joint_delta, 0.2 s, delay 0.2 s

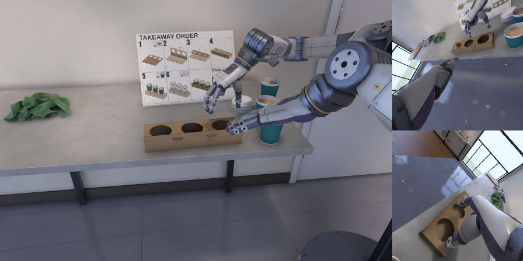R joints 53 60 -48 119 60 -68 27, 535 -223 883, 8 2 -100, 90 43 8, 92, tips 15 -7 124, 24 100 125, 6 101 125, -10 40 66, -21 39 60. L joints 89 53 -77 126 77 -69 34, 466 107 953, 0 0 -100, -75 66 0, 31, tips 56 -104 75, 27 -144 96, 5 -156 100, -18 -144 98, -40 -123 85. Torso joints 585. Base. Camera 640 563 1279, -2 -85 -52, -100 2 0

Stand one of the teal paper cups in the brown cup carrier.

R468587520576649546344501t500500500i500500500m500500500r500500500l500500500 L500500500500500500500499t499500500i500500500m500500500l500500500 B500500500
